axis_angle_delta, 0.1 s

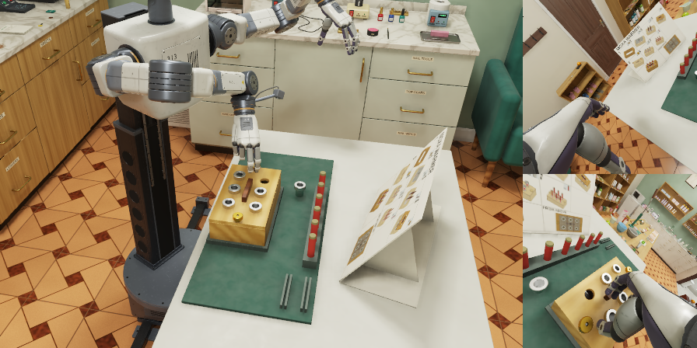R 441 -54 999, 1 1 -100, 70 -71 0, 46, tips 15 16 124, 24 77 125, 6 77 125, -10 41 60, -21 40 55. L 402 424 1194, 0 0 -100, -100 0 0, 96, tips 15 12 123, 21 -106 124, 4 -106 125, -13 -107 122, -28 -104 102. Base. Camera 1189 -981 1810, -50 64 -58, 78 62 2

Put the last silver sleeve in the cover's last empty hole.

right position: 3.6 3.6 -0.4; rotation: -0.08 0.02 1.00 4.0; gripper: 4.6; thumb: 0.0 -0.1 0.0; index: 0.0 0.0 0.0; middle: 0.0 0.1 0.0; ring: 0.0 -0.2 0.3; little: 0.0 0.0 0.1
left position: 0.1 0.1 -0.1; rotation: -0.79 0.61 0.08 0.1
base: 0.0 0.0 0.0
